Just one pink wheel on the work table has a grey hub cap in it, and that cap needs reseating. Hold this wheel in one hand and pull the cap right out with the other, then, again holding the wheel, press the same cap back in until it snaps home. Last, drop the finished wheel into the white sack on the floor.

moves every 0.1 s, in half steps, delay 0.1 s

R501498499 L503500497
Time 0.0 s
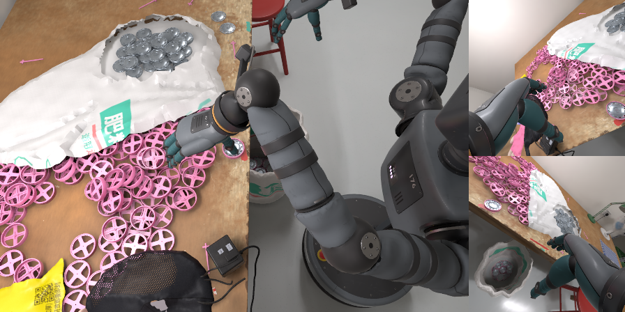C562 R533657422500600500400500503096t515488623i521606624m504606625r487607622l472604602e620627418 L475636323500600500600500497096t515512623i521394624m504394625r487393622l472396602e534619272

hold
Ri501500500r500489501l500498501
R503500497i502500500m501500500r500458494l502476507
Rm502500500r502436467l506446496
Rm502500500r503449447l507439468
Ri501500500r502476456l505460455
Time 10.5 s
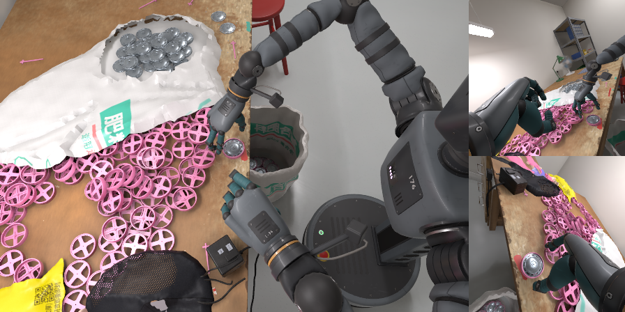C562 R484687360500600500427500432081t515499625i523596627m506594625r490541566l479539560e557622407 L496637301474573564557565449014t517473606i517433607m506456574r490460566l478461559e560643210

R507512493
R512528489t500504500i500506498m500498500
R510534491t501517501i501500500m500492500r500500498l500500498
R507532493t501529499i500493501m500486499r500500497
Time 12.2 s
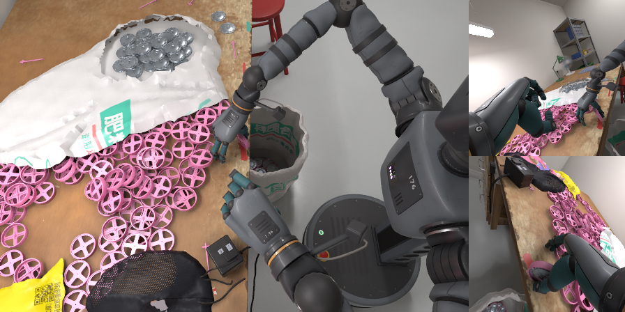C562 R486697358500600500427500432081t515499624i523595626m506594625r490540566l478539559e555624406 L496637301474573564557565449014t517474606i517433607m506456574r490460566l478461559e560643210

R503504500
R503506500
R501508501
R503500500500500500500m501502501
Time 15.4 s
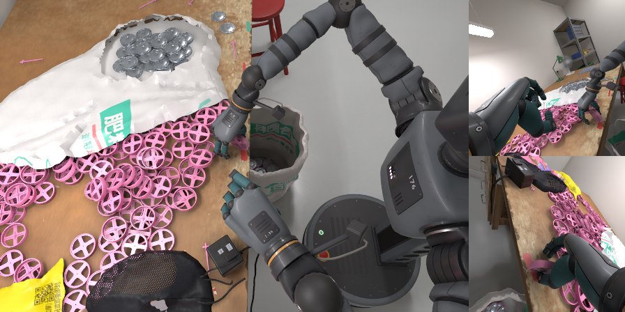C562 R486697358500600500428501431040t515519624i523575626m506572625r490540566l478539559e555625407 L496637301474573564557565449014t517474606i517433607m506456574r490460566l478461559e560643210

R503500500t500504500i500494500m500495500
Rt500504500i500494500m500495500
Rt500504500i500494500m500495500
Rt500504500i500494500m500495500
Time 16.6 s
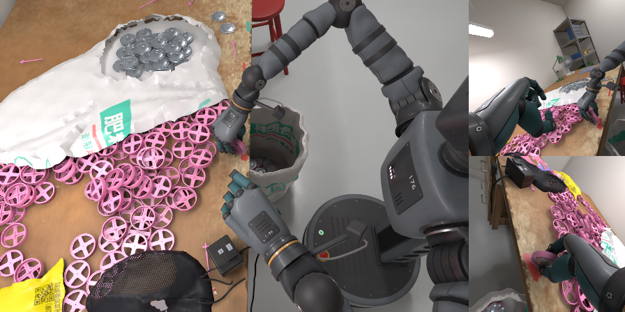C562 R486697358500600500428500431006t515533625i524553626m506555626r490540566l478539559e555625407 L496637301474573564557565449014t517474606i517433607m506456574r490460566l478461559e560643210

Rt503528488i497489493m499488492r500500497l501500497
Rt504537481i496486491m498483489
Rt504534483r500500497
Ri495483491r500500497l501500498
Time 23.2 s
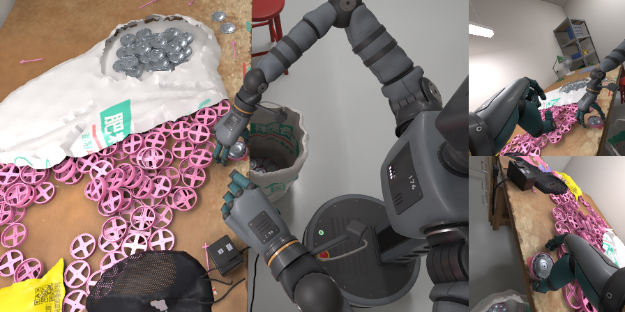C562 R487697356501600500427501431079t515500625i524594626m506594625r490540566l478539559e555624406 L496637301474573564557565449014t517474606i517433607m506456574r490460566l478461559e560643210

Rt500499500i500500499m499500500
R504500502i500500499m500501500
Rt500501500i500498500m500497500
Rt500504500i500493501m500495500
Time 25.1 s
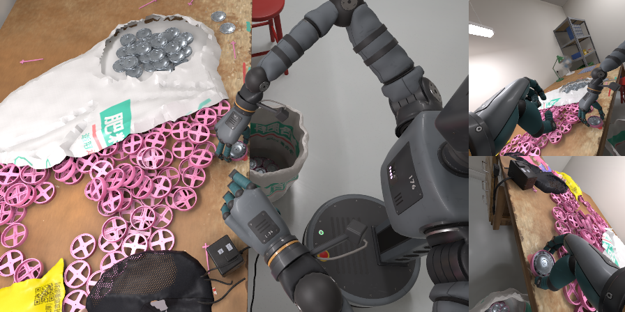C562 R488697356501600500427501431058t515509624i524583625m506583625r490540561l479540555e556624407 L496637301474573564557565449014t517474606i517433607m506456574r490460566l478461559e560643210

Rt501522497i499489499m500489498l500500498
Rt501531495i498484499m500485497r500501497l500500498
Rt502532494i498484498m500484496l500501498
Rt502533494i498482498m500482496
Rr499501499l500501499
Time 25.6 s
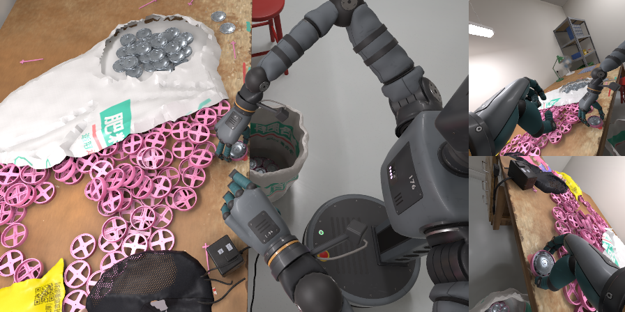C562 R488697356501600500427501431058t515509624i524582625m506582625r490541558l479540552e556624407 L496637301474573564557565449014t517474606i517433607m506456574r490460566l478461559e560643210

hold
hold
R503476500t502534493r500501499l500501499 L501500504503504503500
R501448499 L501502507505508506500
R500422497497502500500 L500504508507510507500
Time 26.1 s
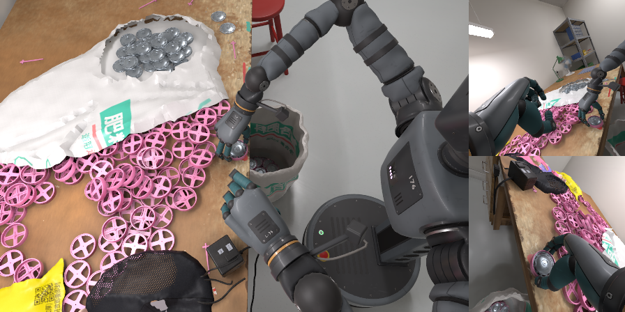C562 R488693356501600500427501431057t515509624i524582625m506582625r490542556l478542551e557622407 L496637302475572565555566449014t517474606i517433607m506456574r490460566l478461559e559644210

R500412492493506498500 L497504511509512510500
R502428485486512494500 L496506514509514510500
R503454476479518489500 L496506514511514509500
R503468473474522489500 L496506514511514509500
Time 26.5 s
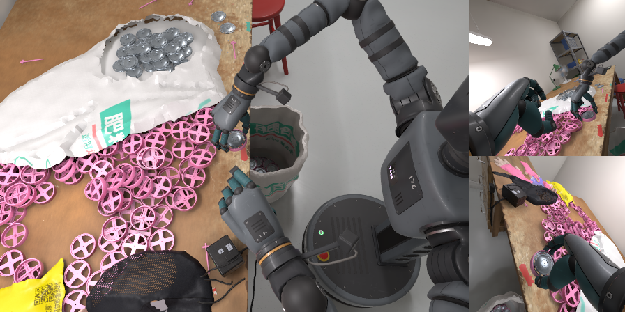C562 R488678354503600494424499435057t515509624i524581625m506582625r490542556l478542550e560619407 L495638304476566571546572448014t517474606i517433607m506456574r490460566l478461559e557648211

R504472472474522489500e500508506 L498506513509514510500
R506474473474520489500e498512507 L498506513509514510500
R504476475474520489500e500508506 L498506513509514510500
R504474472475520490500e501502501 L496506514509514510500
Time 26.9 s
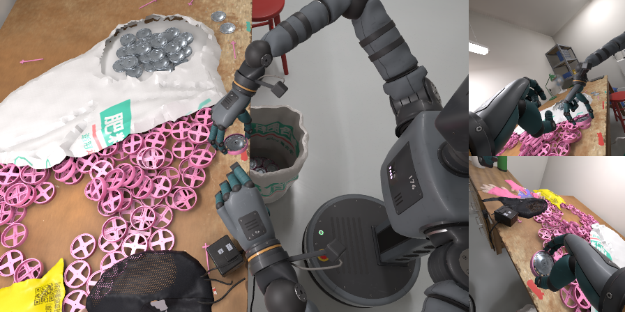C562 R489672347509596473414494449057t515509624i524581625m506582625r490542556l478542550e561620408 L494639307480559578535579450014t517474606i517433607m506456574r490460566l478461559e553655213

R504474472475520490500 L498504515511514512500
R506474473474522489500 L499506514511514512500e474548531
R506474473474522489500e500506506 L498506513509514510500e476552536
R506474473474520489500 L496506514509514510500e475548538
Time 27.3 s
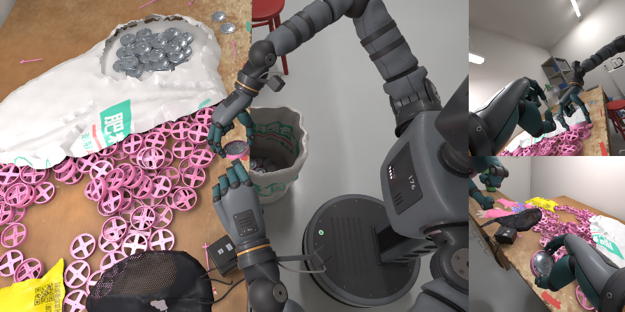C562 R489665340511586451406493467057t515509624i524581625m506582625r490542556l478542550e562619409 L493640311484550585521586454014t517474606i517433607m506456574r490460566l478461559e547667220

R506476473474520489500 L496506514509514510500e475548544
R506476473475520490500 L496506514511514509500e476544546
R506478473478520490500e501498499 L498506513510514508500e480532540
R505480476481516491500 L498504510507512507500
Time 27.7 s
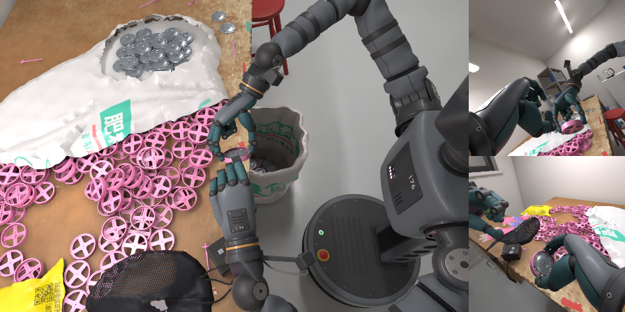C562 R490660334509576435402496481057t515509624i524581625m506582625r490542556l478542550e563619409 L492641314490543590511590458014t517474606i517433607m506456574r490460566l478461559e543675227

R505482482483514494500 L498502510507508507500
R506488486487510495500 L500502506505506506500
R505492490492506497500 L501502504503504503500
R503496494496504498500 Le495508515
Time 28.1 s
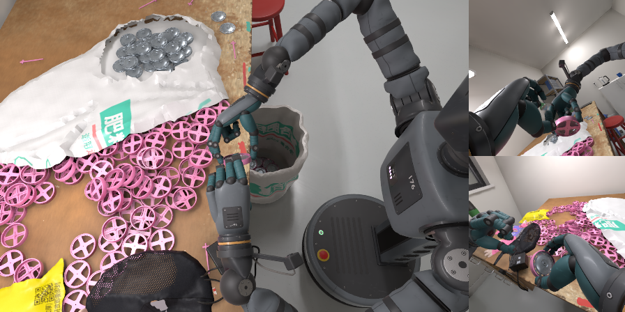C562 R490656329506566425400500492057t515509624i524581625m506582625r490542556l478542550e564617409 L491642316494538592503593462014t517474606i517433607m506456574r490460566l478461559e540678233

hold
hold
hold
hold
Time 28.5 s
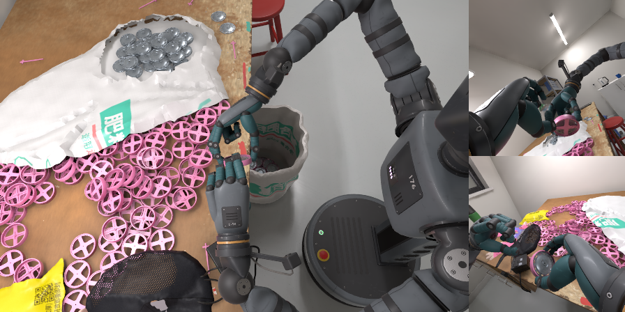C562 R490655328505565424400501494057t515509624i524581625m506582625r490542556l478542550e564616408 L491642317495537593502593463014t517474606i517433607m506456574r490460566l478461559e540679234

L498508504493504495500
L494518511486508491500
L491526517484510488500
L491530519482510486500
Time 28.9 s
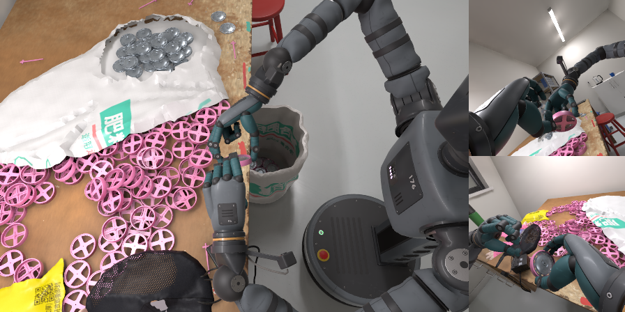C562 R490655328505565424400501494057t515509624i524581625m506582625r490542556l478542550e564616408 L490646319502545589506589455014t517474606i517433607m506456574r490460566l478461559e538677236

L496528525486506488500
L501524528492504494500
L503516524497502497500
L502508514
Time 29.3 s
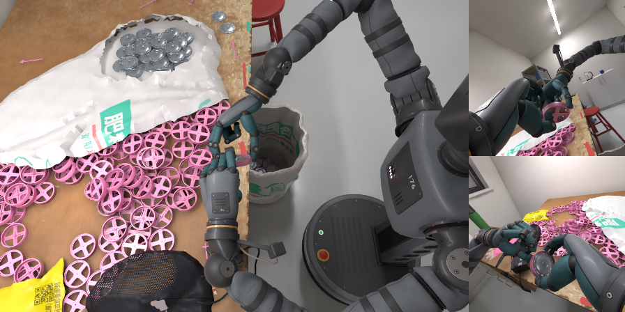C562 R490655328505565424400501494057t515509624i524581625m506582625r490542556l478542550e565616408 L489652324509551586509585448014t517474606i517433607m506456574r490460566l478461559e535676240

L503504506
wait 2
Lt500498500i500502500
Lt500495500i500504500
Li500504500
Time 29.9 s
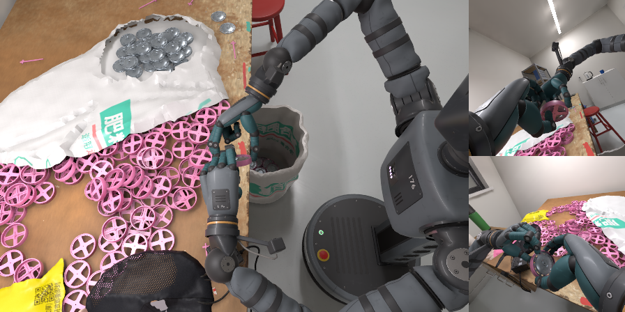C562 R490655328505565424400501494057t515509624i524581625m506582625r490542556l478542550e565616408 L489652325509551586510585448013t517473606i517433607m506456574r490460566l478461559e535676240

Li500505500
Li500505500
Lt500499500
Lt500498500i500505500
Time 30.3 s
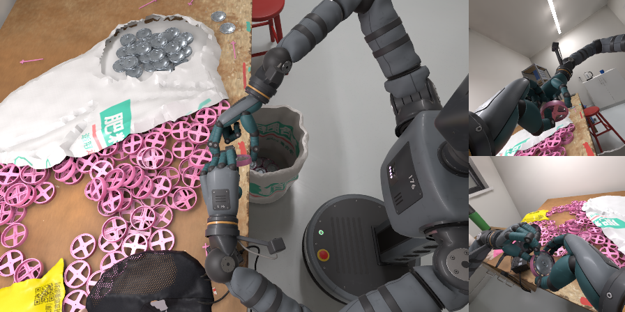C562 R490655328505565424400501494057t515509624i524581625m506582625r490542556l478542550e565616408 L489652325509551586510585448006t517469606i518438608m506456574r490460566l478461559e535676240

Lt500497500i500505500
Lt500496500i500505500
Lt501502500i501505500
Li500503500
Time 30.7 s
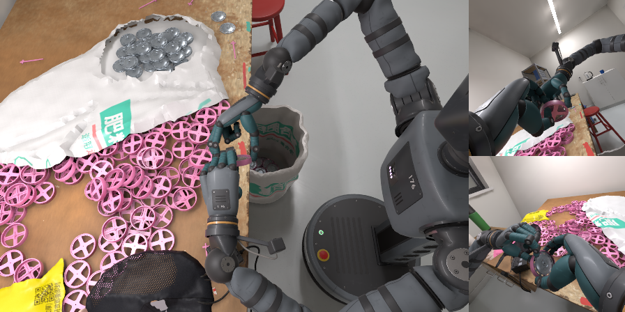C562 R490655328505565424400501494057t515509624i524582625m506582625r490542556l478542550e565616408 L489652325508551586510585448002t517467607i518443608m506456574r490460566l478461559e535676240

Lt501493496i501507496m500500499r500500499l500499499
Lt502483492i503513491m500500497r500500497l501499498
Lt502478487i504517486m500500497l501499497
Lt502482489i504516488m500500497r500500497
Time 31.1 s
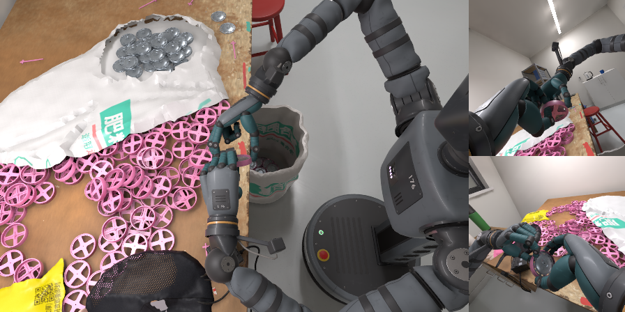C562 R490655328505565424400500494057t516509624i524582626m506581625r490542556l478542550e565616408 L489653325509551585510585448000t518463605i519448606m506457572r490460564l479460558e535676241

Lt502481489i504517488m500500497r500500497l501500498
Lm500500497r500500497l500500498
Li504517487m500500497r500500497l500500498
Li504517486m500500497r500500497l500500498
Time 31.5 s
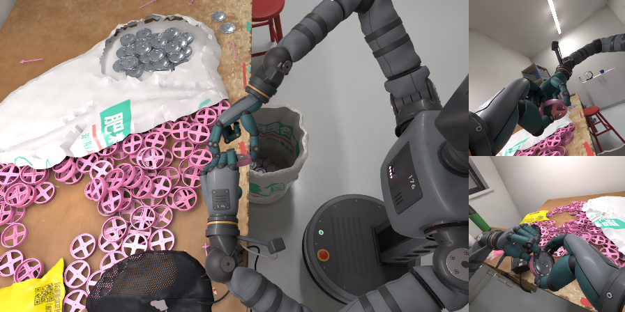C562 R490655328505565424400500494057t516509624i524582626m506581625r490542556l478542550e565616408 L489653325508551586510585448000t518462605i519448608m506456569r490460561l479460555e535676240

Rt500534493m500484496r500501500
Lm500500497r500499497l500499498
hold
L504494499
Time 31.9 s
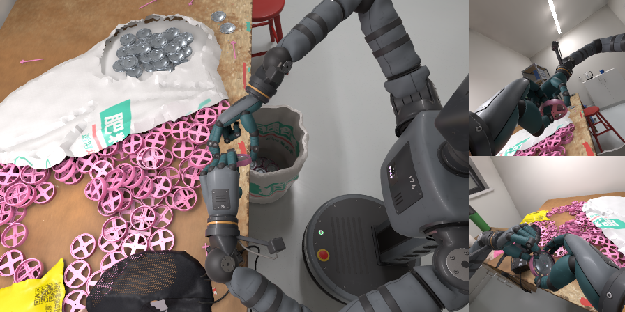C562 R490655328505565424400500494057t516509624i524582626m506581625r490543556l478542550e565616408 L489653325508551586510585448000t518462606i519448608m506456565r490459558l478460553e535676240

Lm500499498r500499499l500499499
hold
hold
L501494499508500500500r499498499
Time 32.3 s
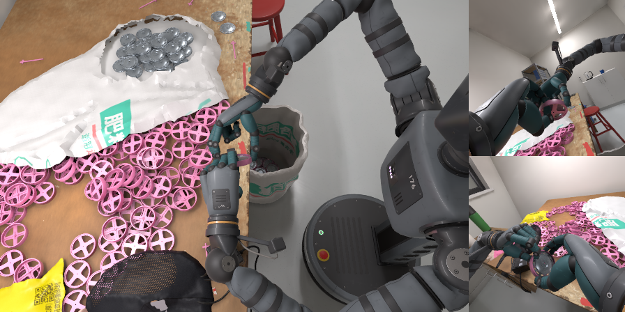C562 R490654328505565424400500494057t516509624i524581626m506581625r490543556l478542550e565616408 L489652325508551586510585448000t518462606i519448608m506455563r490458556l478458551e535676240

L501490501518498500500
L501488504524496500500
L503484506524496500500
R504510496 L502482509523498501500
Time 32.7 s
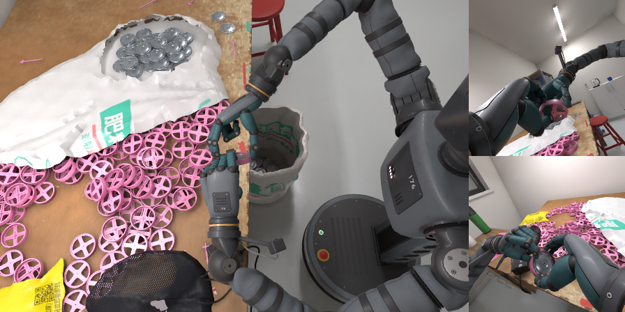C562 R490654329504564424400500494057t516509624i524582626m506581625r490543556l478542550e565616408 L489650326507537593511592462000t518463606i519449608m506455563r490457556l478458551e537682243

L501486507520498501500t503479487i504518485
L501488507514498501500
L501490507508498500500
L501494504504500499500
